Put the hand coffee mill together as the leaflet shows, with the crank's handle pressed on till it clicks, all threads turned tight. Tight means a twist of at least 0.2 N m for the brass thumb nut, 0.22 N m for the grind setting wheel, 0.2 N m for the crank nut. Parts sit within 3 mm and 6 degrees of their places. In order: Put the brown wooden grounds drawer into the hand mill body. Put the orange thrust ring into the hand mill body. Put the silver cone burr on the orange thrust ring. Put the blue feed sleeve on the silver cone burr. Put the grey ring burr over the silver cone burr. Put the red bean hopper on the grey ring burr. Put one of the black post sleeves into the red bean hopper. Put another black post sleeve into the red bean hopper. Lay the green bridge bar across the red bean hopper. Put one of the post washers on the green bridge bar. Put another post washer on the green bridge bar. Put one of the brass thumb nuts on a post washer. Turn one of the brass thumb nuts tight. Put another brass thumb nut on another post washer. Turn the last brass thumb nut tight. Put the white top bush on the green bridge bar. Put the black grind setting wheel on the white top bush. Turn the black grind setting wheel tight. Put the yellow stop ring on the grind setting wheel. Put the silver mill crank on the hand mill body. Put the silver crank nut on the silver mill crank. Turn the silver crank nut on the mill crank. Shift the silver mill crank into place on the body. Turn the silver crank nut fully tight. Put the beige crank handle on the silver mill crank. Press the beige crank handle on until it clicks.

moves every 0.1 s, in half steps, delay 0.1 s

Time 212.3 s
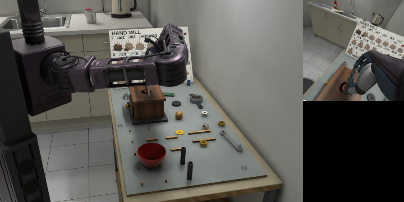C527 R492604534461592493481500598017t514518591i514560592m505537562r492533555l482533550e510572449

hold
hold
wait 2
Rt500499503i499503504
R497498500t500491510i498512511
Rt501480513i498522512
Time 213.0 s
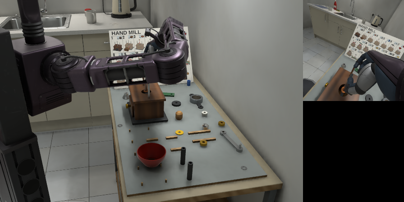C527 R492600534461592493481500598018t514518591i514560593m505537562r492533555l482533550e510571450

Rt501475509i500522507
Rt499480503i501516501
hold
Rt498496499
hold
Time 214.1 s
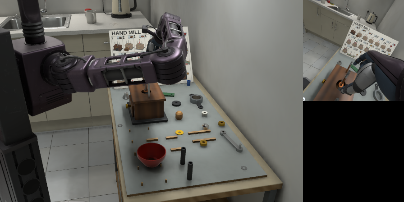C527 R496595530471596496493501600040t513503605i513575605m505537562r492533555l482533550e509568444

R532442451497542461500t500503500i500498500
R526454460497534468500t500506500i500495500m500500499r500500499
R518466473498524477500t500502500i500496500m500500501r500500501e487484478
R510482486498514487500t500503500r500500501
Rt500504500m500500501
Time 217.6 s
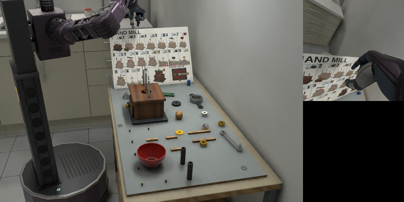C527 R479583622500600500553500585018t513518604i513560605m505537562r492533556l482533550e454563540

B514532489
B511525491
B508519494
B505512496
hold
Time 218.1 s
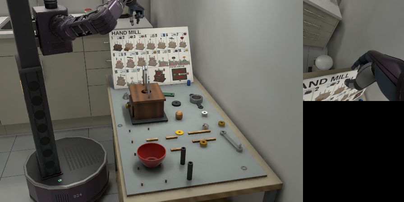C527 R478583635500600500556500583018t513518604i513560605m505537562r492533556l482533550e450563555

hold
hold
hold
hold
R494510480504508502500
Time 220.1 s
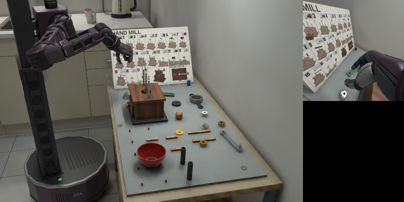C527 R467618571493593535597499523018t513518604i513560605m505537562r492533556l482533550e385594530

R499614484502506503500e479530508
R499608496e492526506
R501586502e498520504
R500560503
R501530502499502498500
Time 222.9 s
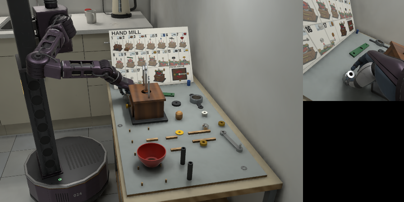C527 R469651570493593537598500518012t513522604i513557605m505537562r492533556l482533550e386601531

Rt500499500i500496500
Ri500495500
Rt500504499i500497499
Rt501508498i501494498m500500498r500500498l500500498
Rt500507499i500496499m500500497
Rt500507499i500495499r500500497l500500498
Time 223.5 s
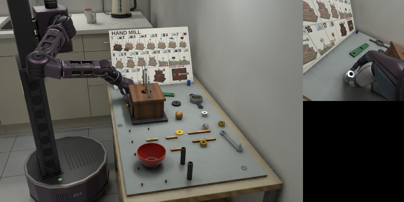C527 R469651570493593537598500518008t513524604i513553605m505537561r492533555l482533549e386601531

Rm500500497l500500498
Ri501494498r500500498
Rm500500497r500500498l500500498
hold
Ri501495499m500500498r500501499l500501498
R500486503
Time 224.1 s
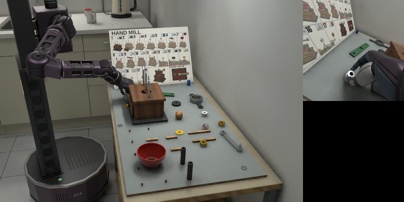C527 R469651570493593537598500518008t513524605i513553605m506537557r492533551l482533546e386601531

R500460503
R501428502e496488498
R501400502e498484497
R501384502i501493498r499501499e502482496
R503378498500504500500t501507498i501492497e511474495
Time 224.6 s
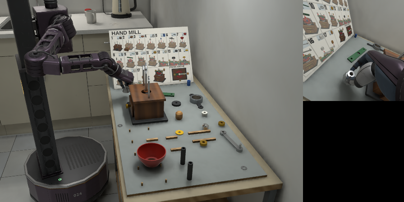C527 R469639569494593537598500518008t512525605i513553606m506537556r492534551l482534545e385598531

R509380489500510500500t501509498i501490497m500501498r500501498l500500499e515474494
R516384474500522500500t501510497i501490497e520472494
R525394456500536500500t501512497i501490497r500501498l500501499
R534412437500550500500t502512496i502489496m500500499l500501499e518454495
R544424423500560500500m500500499e511446495
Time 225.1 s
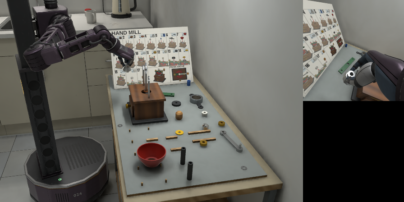C527 R472609563500593537600500501007t512525605i513552605m506538554r492536548l482535544e388590529

R549432417500568500500r500500499
R550436414500570500500e520428501
R549438412500572500500e522412504
R548440415499570498500e527412508
R548442418497568500500e537422511
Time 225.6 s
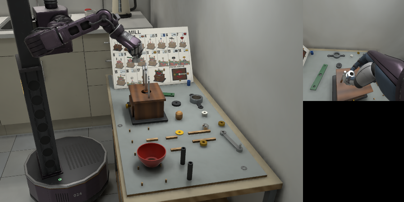C527 R483594544517593534588501453007t513525604i513552605m506538553r492536547l482535543e392576529

R540466435497554500500e531434513
R524500461499532498500e517456510
R510520486499512498500
R500518497
R498506501
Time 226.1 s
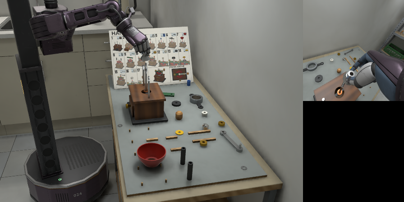C527 R492589531529592525565500424007t513525604i513552605m506538553r492536547l482535543e397563531

hold
hold
R506498513496502508500
R512500521492502513500e532480507
R512500521494500512500e527478508
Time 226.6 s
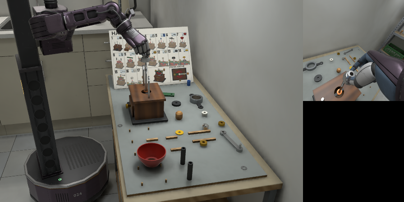C527 R492590531528593524565500424007t513525604i513552605m506538553r492536547l482535543e398563531

Re512490504
hold
hold
hold
hold
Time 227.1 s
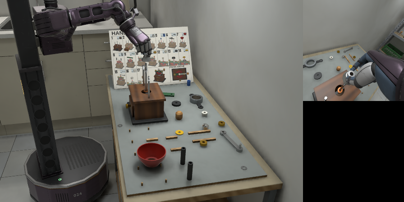C527 R493590533523595521565501424007t513525604i513552605m506538553r492536547l482535543e401560532

R500500503
R500504503
R498508504
R498510504
R500510503
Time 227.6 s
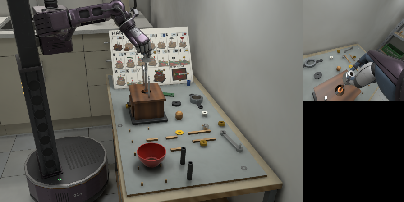C527 R493591533523595521565501424007t513525604i513552605m506538553r492536547l482535543e401560532

R500508503
R500508503
R500508503
R500510503
R500510503
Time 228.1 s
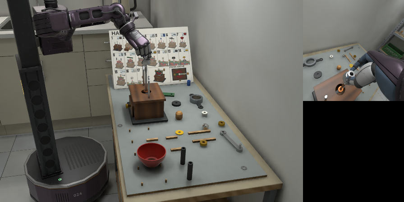C527 R493593533523595521565501424007t513525604i513552605m506538553r492536547l482535543e400561532

R500510503
R500510503
R500510503
R501510502
R501512502
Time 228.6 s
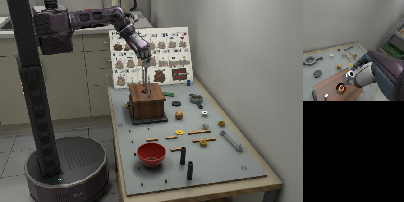C527 R493596533523595521565501424007t513525604i513552605m506538553r492536547l482535543e400561532

R500512503
R500510503
R500510503
R501510504
R501512504
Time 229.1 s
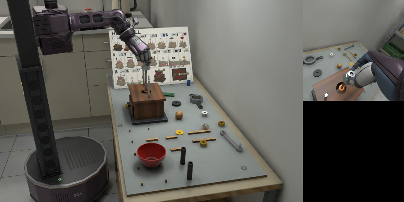C527 R493599533523595521565501424007t513525604i513552605m506538553r492536547l482535543e400561532

R502510503
R501510502
R500510503
R500512503
R500512503
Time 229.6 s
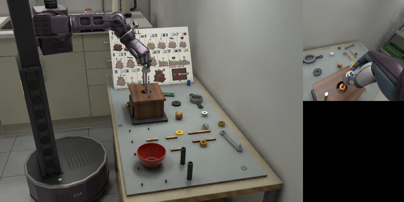C527 R493602533523595521565501424007t513525604i513552605m506538553r492536547l482535543e400562532

R501510502
R501510502
hold
hold
hold
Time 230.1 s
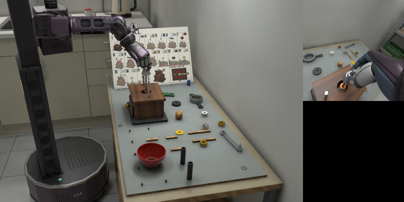C527 R493605533523595521565501424007t513525604i513552605m506538553r492536547l482535543e400562532

R501518504
R501536504
R501550504
R501552502
R501552502t501512496i501490497
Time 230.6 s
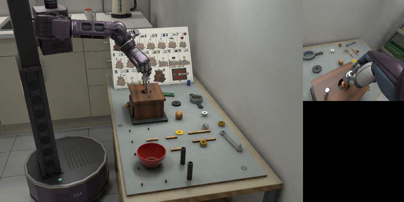C527 R493613533523595521565501424007t513525604i513552605m506538553r492536547l482535543e401563531

R501550502
R501548502
R501540502
R501526502
hold
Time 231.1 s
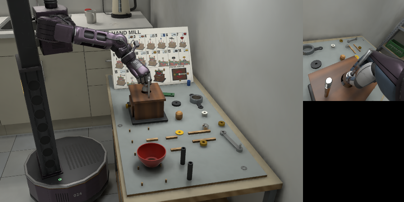C527 R493623533523595522565501424007t512525604i513552605m506538553r492536547l482535543e402565531

hold
hold
Rt501506499i501495499
Rt500501500i500499500
Rt500498500i500502500
Rt500497500i500504500
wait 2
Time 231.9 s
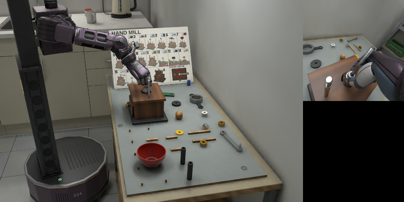C527 R493624533523595521565501424012t512522604i513555605m506538553r492536547l482535543e402565531

Ri500502500m500499503r500499502l500500501
Ri500502500m500500505r500499503l500498504
Rt501499500m500500505l500499503
Rm500500505r500499505l501498504
Rt500499500m500499504l501499503
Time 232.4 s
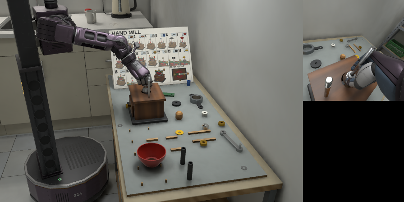C527 R493624533523595521565501424014t512521604i513558605m506537557r492535550l482534546e402565531

Ri500501500r500499504l501499503
hold
R500496503m500500501l500500501
R500474503r500500501
R500448503
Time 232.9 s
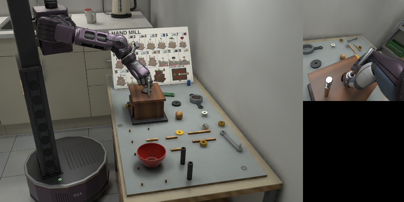C527 R493622533523595522565501424015t513520604i513559605m506536562r492534555l482533550e402565531

R500414503
R500394503
R501380504e495488503
R507388510t500499500i500501500
R529436538502496499500
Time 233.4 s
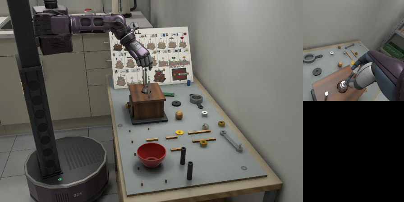C527 R493601534523595521565501424015t513520604i513559605m506536562r492534555l482533550e400562532

R552490568502490499500
R569530589502488499500
R571542592500486497500
R570546593500486497500
R568544591500486497500
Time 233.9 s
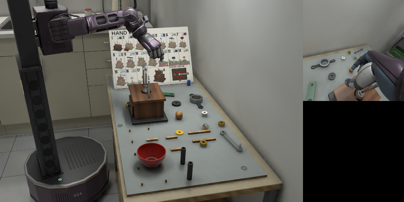C527 R506601550522595524571501430016t512519604i513560605m506536562r492534555l482533550e414566533

R570544593503488498500
R570544590502488496500
R570544593500486497500
R568544591500486497500
R568544594500486497500
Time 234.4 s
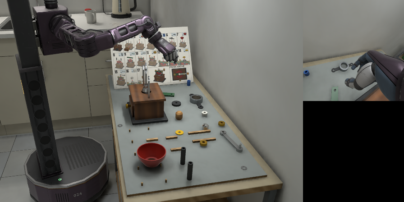C527 R522612572521594528578501438016t512519604i513560605m506536562r492534555l482533550e435582540

R568542591502488496500e572562565
R568542591500488497500e565550569
R567546590502488496500
R562558586500488497500
R554572574500490497500
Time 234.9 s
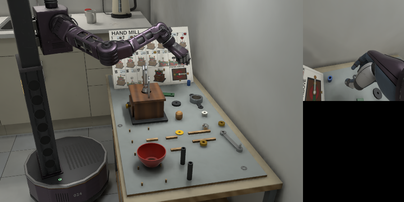C527 R539623594519593531585501447016t512519604i513560605m506536562r492534555l482533550e452597556

R540588555500492497500
R527596535500494497500
R511582516
R502556506
R497526500
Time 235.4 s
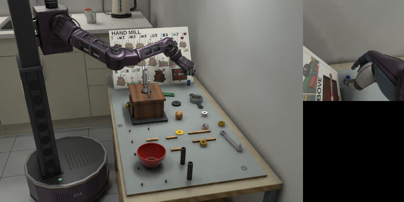C527 R546644604518593532587500451016t512519604i513560605m506536562r492534555l482533550e458608569

hold
hold
R498498501
hold
R501504502
R507516500
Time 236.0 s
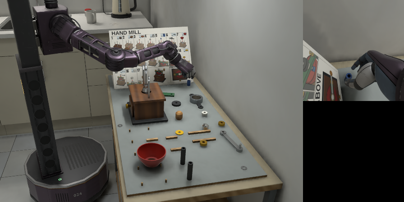C527 R547645604518593532587500451016t512519604i513560605m506536562r492534555l482533550e458609569

R509526499
R506530501
R501524502
hold
hold
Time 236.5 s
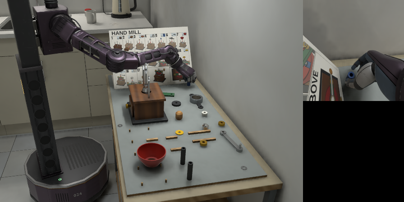C527 R548651604518593532587500451016t512519604i513560605m506536562r492534555l482533550e458611571

hold
Rt500504500i499496500
hold
Rt500504500i500496500
Rt500504500i500495500
Ri501495500
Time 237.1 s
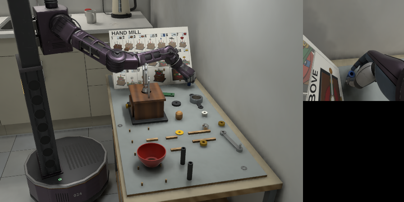C527 R548651604518593532587500451010t513523604i513556605m506536562r492534555l482533550e458611571

Rt500503500i501495500
Rt500503500i501495500
Ri500497499
Rt501507498i501493497m500500498r500500498l500500498
Rt501509497i501492497m500500497
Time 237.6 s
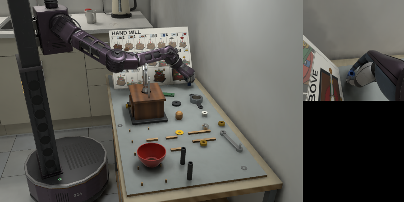C527 R548651604518593532587500451006t513525605i513552606m506536562r492534555l482533550e458611571

Rt501510497i501491497r500500497l501500498
Rm500500497l501501498
Ri501491498r500500498
Rm500500497r500500498l500500498
hold
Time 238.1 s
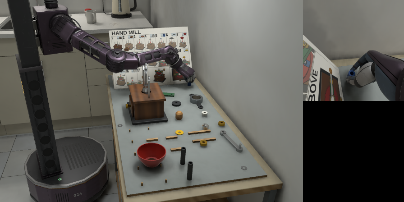C527 R548651604518593532587500451005t513526604i513551605m506537558r492534552l483534547e458611571

Rm500500497r500500498l500500498
hold
R496498501m500500498r500500498l500501498
R494498499
hold
Rm500501499r500501499l500501499
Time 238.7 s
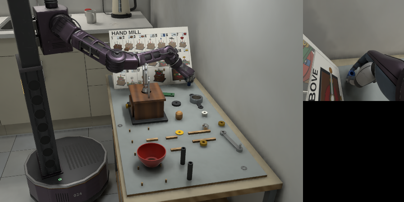C527 R548651604518593532587500451005t513526604i513551606m506537554r492533549l482534544e458611571

hold
hold
R498472501
R495446496r499501499
R476426473500504500500
R455422449500508500500
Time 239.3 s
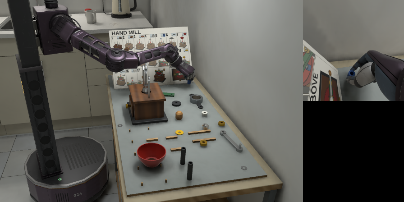C527 R547645603518593532587500451005t513526604i513551606m506538553r492535547l482535543e457608568

R438424429500510500500e455450414
R434428422500510500500
R432432420501512502500
R432430420501512502500
R431430419501512502500
